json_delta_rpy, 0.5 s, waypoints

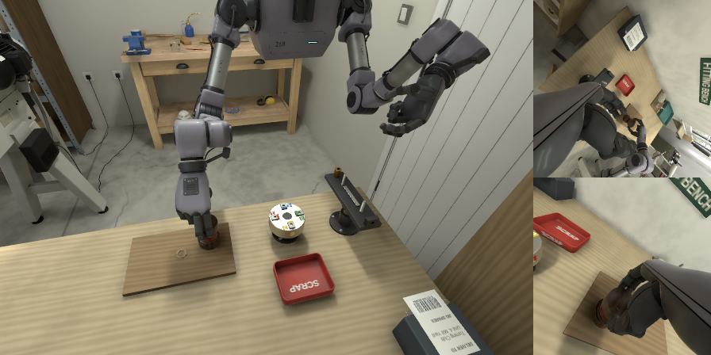R 572 -409 86, 0 1 -100, 99 -14 0, 50, tips 15 14 124, 23 79 125, 5 79 125, -12 42 56, -28 40 51. L 591 17 350, 0 -100 0, -39 0 92, 50, tips 15 -14 124, 23 -79 125, 5 -79 126, -11 -40 66, -27 -38 59. Base. Camera 1016 -390 600, -73 22 -65, 28 96 2

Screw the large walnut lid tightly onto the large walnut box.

{"right": {"position": {"x": -0.2, "y": 0.6, "z": -26.9}, "rotation": {"roll": -0.2, "pitch": -0.6, "yaw": 2.3}, "grip": 0.37, "thumb": {"thumb_x": 2.0, "thumb_y": 32.0, "thumb_z": -7.0}, "index": {"index_x": -1.0, "index_y": -17.7, "index_z": -3.2}, "middle": {"middle_x": 0.0, "middle_y": -16.9, "middle_z": -4.9}, "ring": {"ring_x": 0.0, "ring_y": 1.0, "ring_z": -1.0}, "little": {"little_x": 0.3, "little_y": -0.3, "little_z": 0.8}}, "left": {"position": {"x": -0.2, "y": 0.2, "z": -0.1}, "rotation": {"roll": 0.1, "pitch": 0.0, "yaw": 0.0}, "thumb": {"thumb_x": 0.2, "thumb_y": 0.8, "thumb_z": 0.0}, "index": {"index_x": 0.2, "index_y": -0.1, "index_z": 0.0}, "middle": {"middle_x": 0.0, "middle_y": 0.1, "middle_z": 0.0}, "ring": {"ring_x": -0.1, "ring_y": -0.1, "ring_z": -0.1}, "little": {"little_x": 0.0, "little_y": 0.0, "little_z": -0.1}}, "base": {"forward": 0.1, "left": -0.2, "turn_left": 0.0}}
